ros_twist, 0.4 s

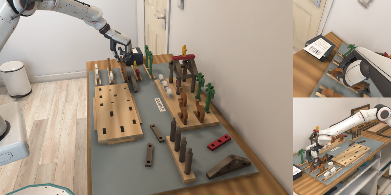R 747 363 91, 0 0 -100, 96 -28 0, 10, tips 22 49 177, 34 79 178, 9 79 178, -14 57 94, -31 55 85. Base. Camera 280 -807 630, 40 74 -54, 88 -48 -1

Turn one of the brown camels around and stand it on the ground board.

twist: {linear: {x: -0.031, y: -0.053, z: 0.170}, angular: {x: -0.01, y: -0.01, z: -0.32}}
gripper: {position: 0.000}
thumb: {thumb_x: 0.002, thumb_y: 0.024, thumb_z: -0.007}
index: {index_x: -0.002, index_y: -0.012, index_z: -0.003}
middle: {middle_x: 0.000, middle_y: -0.009, middle_z: -0.004}
ring: {ring_x: 0.000, ring_y: 0.000, ring_z: -0.014}
little: {little_x: 0.002, little_y: 0.004, little_z: -0.014}
cmd_vel: {linear: {x: 0.000, y: 0.000}, angular: {z: 0.000}}
